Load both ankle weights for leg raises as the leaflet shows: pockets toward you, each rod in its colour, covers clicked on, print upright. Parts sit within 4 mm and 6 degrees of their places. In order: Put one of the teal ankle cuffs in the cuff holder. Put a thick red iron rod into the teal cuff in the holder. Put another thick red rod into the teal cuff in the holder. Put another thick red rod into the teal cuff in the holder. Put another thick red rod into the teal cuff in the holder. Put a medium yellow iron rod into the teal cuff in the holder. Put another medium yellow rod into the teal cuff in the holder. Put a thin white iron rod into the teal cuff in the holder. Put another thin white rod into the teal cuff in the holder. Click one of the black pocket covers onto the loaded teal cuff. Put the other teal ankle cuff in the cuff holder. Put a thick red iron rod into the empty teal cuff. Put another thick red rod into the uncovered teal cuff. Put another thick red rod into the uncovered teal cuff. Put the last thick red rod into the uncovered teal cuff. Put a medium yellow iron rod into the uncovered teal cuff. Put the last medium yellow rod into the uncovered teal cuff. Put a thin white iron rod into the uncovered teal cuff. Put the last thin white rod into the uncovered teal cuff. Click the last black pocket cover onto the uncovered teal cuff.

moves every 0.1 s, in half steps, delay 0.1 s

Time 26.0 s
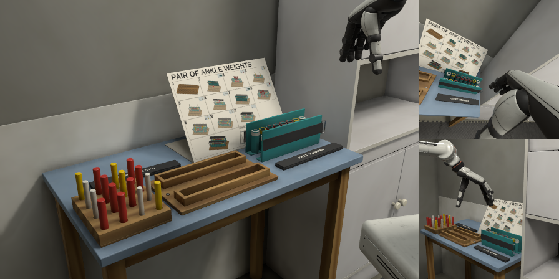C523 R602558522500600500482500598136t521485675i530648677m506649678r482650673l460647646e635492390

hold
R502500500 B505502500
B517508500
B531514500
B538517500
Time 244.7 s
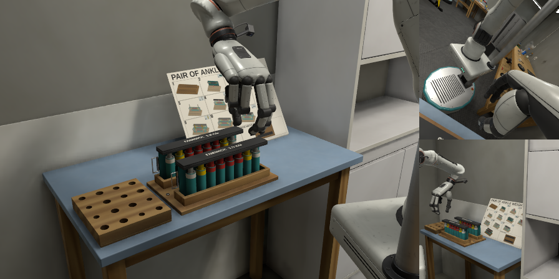C523 R522584476495600495557499418051t521530676i534603679m509602678r486557594l469555584e586499448

hold
hold
hold
hold
hold
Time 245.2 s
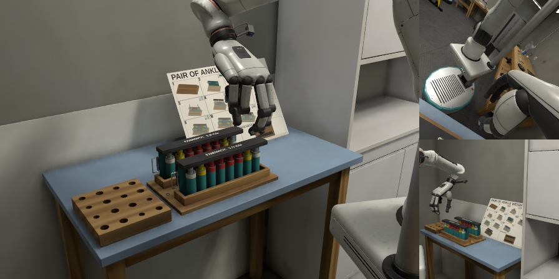C523 R522584476495600495557499418051t521530676i534603679m509602678r486557594l469555584e586499448

done
